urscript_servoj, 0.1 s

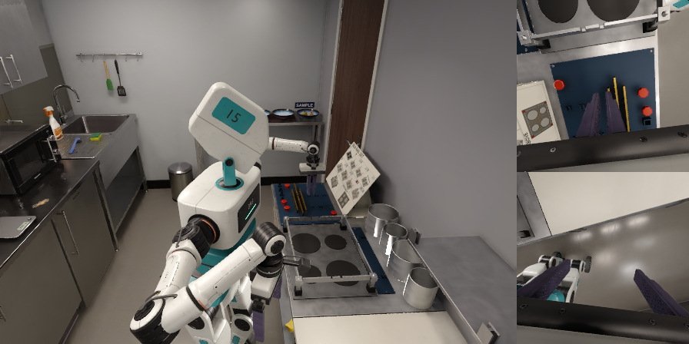R joints 114 74 -81 120 -67 113 -128, 329 -330 311, 0 0 -100, 0 -100 0, 128. L joints 87 111 -87 105 -87 89 -73, 259 582 144, 2 -2 -100, -92 -39 -1, 12. Torso joints 398. Base. Camera 506 -867 1046, -31 82 -47, 94 35 -1
servoj([1.9874, 1.2847, -1.4181, 2.0940, -1.1669, 1.9755, -2.2380]) # right
rq_move(0) # right
servoj([1.5106, 1.9340, -1.5156, 1.8302, -1.5240, 1.5507, -1.2715]) # left
rq_move(232) # left
set_torso([0.398])
set_base([0.000, 0.000, 0.0000])

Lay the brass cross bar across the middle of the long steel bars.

servoj([1.9816, 1.2882, -1.4219, 2.0999, -1.1731, 1.9685, -2.2392]) # right
servoj([1.5400, 2.0138, -1.5522, 1.7736, -1.5495, 1.5565, -1.4077]) # left
set_torso([0.401])
set_base([0.000, 0.000, 0.0001])
